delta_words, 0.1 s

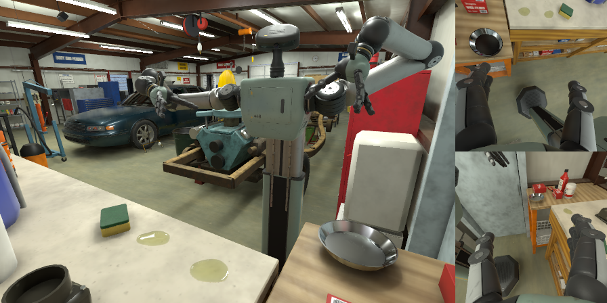R -181 83 846, 72 35 -60, -63 -4 -78, 126, tips 0 -75 145, 23 74 147, 0 74 147, -23 74 147. L 302 56 667, -55 79 -27, -66 -21 72, 126, tips 0 76 145, 23 -74 147, 0 -74 147, -23 -101 130. Camera 355, -1 29 96, 100 2 0

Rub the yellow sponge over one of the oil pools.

R right 0 L left 11 down 13 near 9 tipaway 2 cw 2 tipleft 6t500500500i500501500m500501500r500499499
